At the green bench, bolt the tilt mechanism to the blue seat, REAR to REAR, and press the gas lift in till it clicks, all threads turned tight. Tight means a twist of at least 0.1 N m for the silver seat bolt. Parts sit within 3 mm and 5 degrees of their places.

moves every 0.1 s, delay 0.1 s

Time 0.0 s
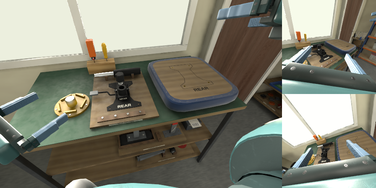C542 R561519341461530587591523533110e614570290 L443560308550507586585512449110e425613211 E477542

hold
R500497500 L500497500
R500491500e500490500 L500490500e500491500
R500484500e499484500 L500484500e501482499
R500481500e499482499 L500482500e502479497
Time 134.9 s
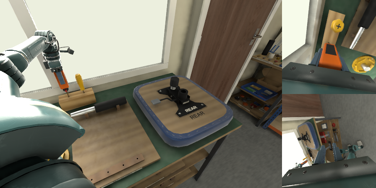C538 R641567238478577560534564431024e609535145 L398596398499600500549501413042e409543324 E538538

L501507500
L501503500
L501501500
hold
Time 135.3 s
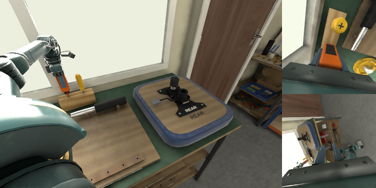C538 R641567238478577560534564431024e609535145 L398599399499600500549501413042e409544324 E538538

hold
L500499500500500500500
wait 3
L500500500500500500518
hold
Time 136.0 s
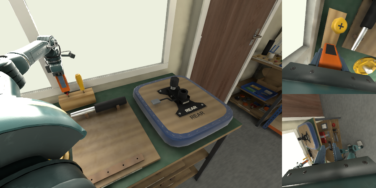C538 R641567238478577560534564431024e609535145 L398599399498600500549501413042e409544324 E538538

hold
hold
hold
hold
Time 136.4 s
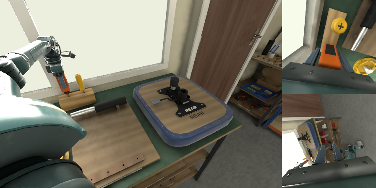C538 R641567238478577560534564431024e609535145 L398599399498600500549501413060e409544324 E538538

hold
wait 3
L499500500
hold
L500500500500500499500
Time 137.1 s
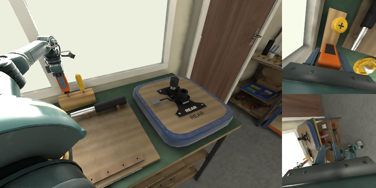C538 R641567238478577560534564431024e609535145 L397599399498600500549501413060e409544324 E538538

hold
hold
L501495500
L501489500
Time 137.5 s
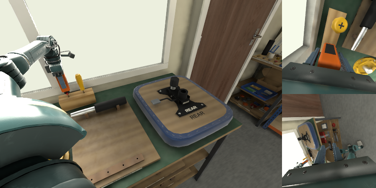C538 R641567238478577560534564431024e609535145 L397598399499600500549500413060e409544325 E538538

L501479500
L501470500
L503464500
L508463499500501501520
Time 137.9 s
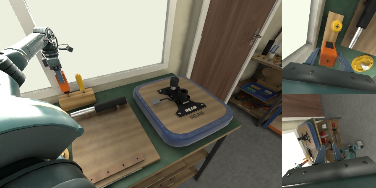C538 R641567238478577560534564431024e609535145 L398587398499600500549500413060e409541325 E538538

L518469497501503502500
L528477494501505503500
L538487492501506503500
L547493491501507503500
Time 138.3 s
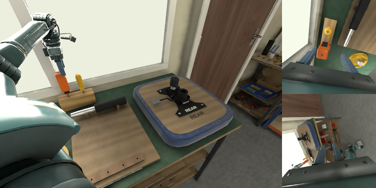C538 R641567238478577560534564431024e609535145 L409576396496600502544504410080e407540323 E538538

L551497490502507504500
L552498490502508504500
L552498490502508503500
L553497491502508503500
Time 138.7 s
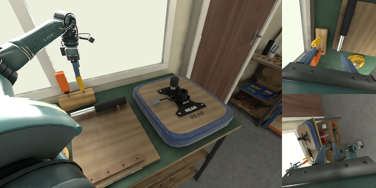C538 R641567238478577560534564431024e609535145 L431575392490599506533509406080e407540323 E538538

L554497491502508503500
L553496491501507504500
L553496490502507504500
L553497490502508504500
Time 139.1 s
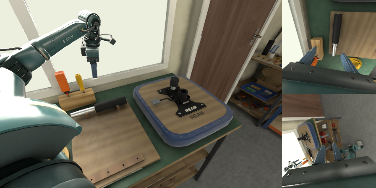C538 R641567238478577560534564431024e609535145 L453573388485598510522513403080e415543329 E538538

L552497490502508503500e526503517
L552497491502508503500e528498517
L553497491502508504500e531493517
L554497490502508504500e533487517
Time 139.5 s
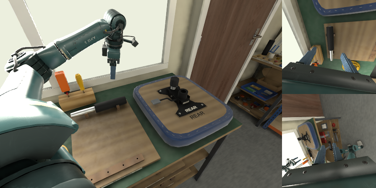C538 R641567238478577560534564431024e609535145 L472572385482597515512517402080e423543334 E538538

Re500500500 L553496490502508504500e534482514
L552496491502508504500e536480512
L552497491502508504500e539478510
L552497491502507503500e540475507
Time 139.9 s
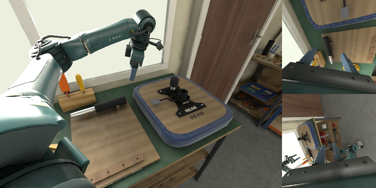C538 R641567238478577560534564431024e609535145 L498571380477595520497520402080e442534342 E538538

L553496491502508503500e544473504
L553496490502508504500e546472500
L553497490502508504500e549476497
L551496491502507503500
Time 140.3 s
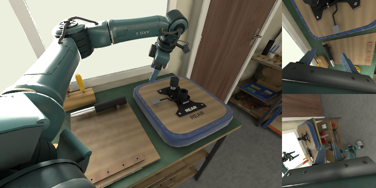C538 R641567238478577560534564431024e609535145 L520569376474593526485522404080e462523342 E538538

L547496492502507503500
L541498493502506503500
L530499495501505502500
L518499497501503501500
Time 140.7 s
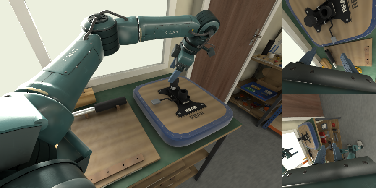C538 R641567238478577560534564431024e609535145 L537568373472591530476524406080e479521339 E538538

L508499499
hold
hold
hold
E491500
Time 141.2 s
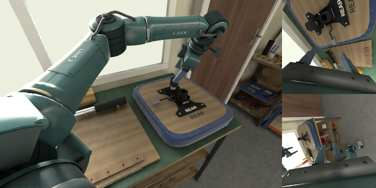C538 R641567238478577560534564431024e609535145 L539568373473591531475524406080e482521339 E538538

E467500
E436500
E411500
E405500
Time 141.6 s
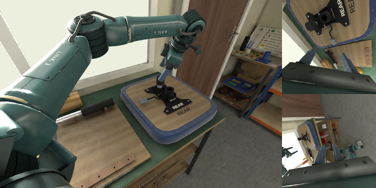C538 R638567259469577556544564437024e620535162 L517568377468591526490524404080e465521334 E529538

E423500
hold
hold
hold
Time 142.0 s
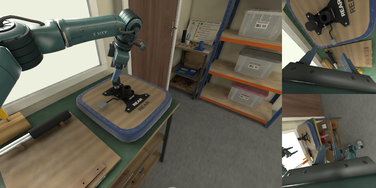C538 R621567299454577544562564454024e634535201 L470568374462591515520524405080e433521317 E511538

hold
hold
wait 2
B501499502
B503497510
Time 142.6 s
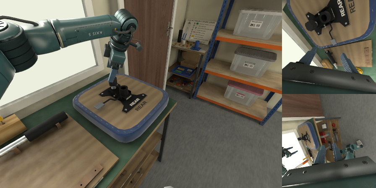C538 R621567300453577543562564454024e634535202 L469568374462591515521524405080e433521317 E511538

B507494523
B511491536
B514487547
B517484557
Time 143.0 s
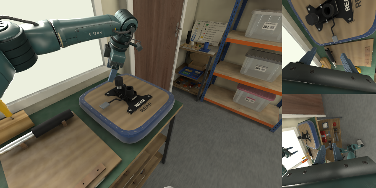C538 R621567300453577543562564454024e634535202 L469568374462591515521524405080e433521317 E511538

B520482566
B523481573
B524480577
B525479580
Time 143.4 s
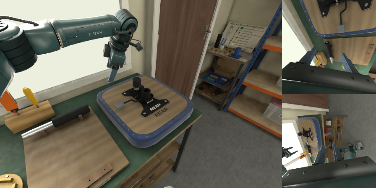C538 R621567300453577543562564454024e632535198 L469568374462591515521524405080e434521318 E511538

B525480580
B524480577
B522481572
B520483565
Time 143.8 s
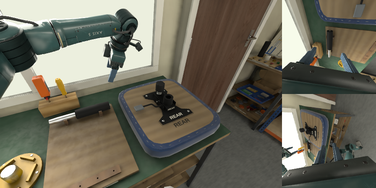C538 R621567300453577543562564454024e633535198 L469568374462591515521524405080e434521318 E511538

B518485557
B514488548
B511490537
B507493525
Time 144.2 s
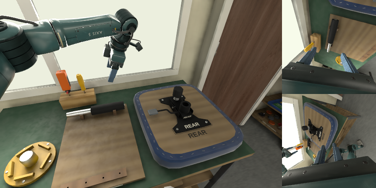C538 R621567300453577543562564454024e633535200 L468568374462591515521524405080e433521317 E511538

B503497511
L500500499
hold
hold
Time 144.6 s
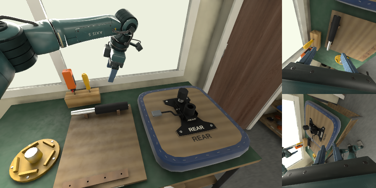C538 R621567300453577543562564454024e634535203 L469568373462591515521524405080e433521317 E511538

hold
hold
hold
L499505500
L498511501
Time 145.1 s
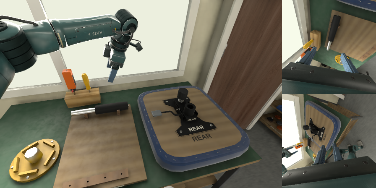C538 R621567300453577543562564454024e634535202 L468568374462591515521524405080e432522317 E511538

L495521501
L493529501
L490538502
L489544503
